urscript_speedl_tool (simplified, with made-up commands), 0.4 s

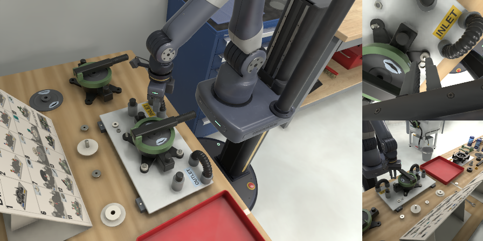R 5 645 640, 0 100 -1, 15 1 99, 12. Base. Camera 740, 10 74 67, 99 -13 0

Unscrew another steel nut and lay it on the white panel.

speedl(in_tool([0.074, -0.002, 0.000, -0.01, 0.00, 1.80]), a=5)
rq_move(236)
set_base([0.000, 0.000, 0.000])
